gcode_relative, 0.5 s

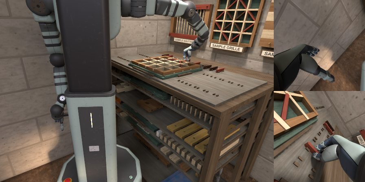R 397 -627 859, 0 0 -100, 87 49 0, 3, tips 12 30 104, 20 45 106, 5 46 104, -8 34 53. L 155 257 490, 7 3 -100, -90 -42 -8, 81, tips 13 10 103, 18 -89 104, 3 -89 105, -11 -90 102. Base. Camera -823 -126 1150, 91 -10 -40, -10 -99 3

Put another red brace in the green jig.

T1 G91 G1 X-1.8 Y1.5 Z35.2 A0.0 B0.0 C0.0 S0.4
T1 M100 (thumb) -0.2 -0.6 1.2
T1 M100 (index) 0.4 -1.4 0.2
T1 M100 (ring) 0.0 0.1 -1.4
